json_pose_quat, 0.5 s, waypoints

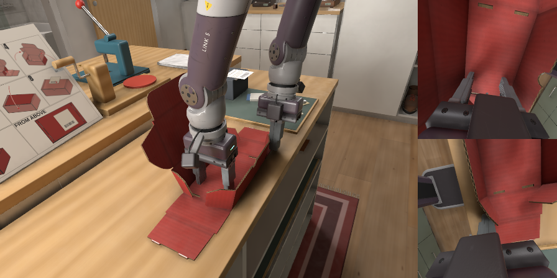R 389 -147 19, 1 17 -99, 100 1 1, 0. L 454 39 16, 1 -7 -100, -100 -1 -1, 59. Base. Camera 206 411 407, 48 -70 -53, -85 -52 -7
{"right": {"position": [0.389, -0.147, 0.019], "rotation": [0.058, -0.701, -0.708, -0.064], "gripper": 0.000}, "left": {"position": [0.454, 0.039, 0.016], "rotation": [0.021, 0.709, -0.704, 0.026], "gripper": 0.059}, "base": [0.000, 0.000, 0.000]}

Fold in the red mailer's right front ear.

{"right": {"position": [0.433, -0.110, 0.023]}, "left": {"position": [0.451, 0.039, 0.007], "rotation": [0.024, 0.710, -0.703, 0.030], "gripper": 0.060}}
